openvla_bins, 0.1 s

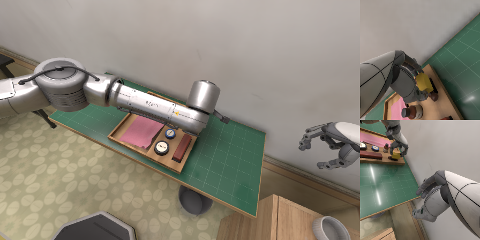R 362 94 439, -9 62 78, -27 -77 57, 39, tips 14 23 134, 26 78 136, 7 79 135, -11 43 71. L 73 -16 660, -23 55 80, -41 69 -59, 45, tips 14 -20 134, 25 -81 135, 7 -81 135, -11 -47 60. Base. Camera 574, 9 -62 -78

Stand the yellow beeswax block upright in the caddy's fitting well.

128 128 128 128 128 128 95 128 128 128 128 128 128 128 128 128 128 128 128 128 129 129 128 128 128 69 128 128 128 128 128 128 128 128 128 128 128 128 128 128 128
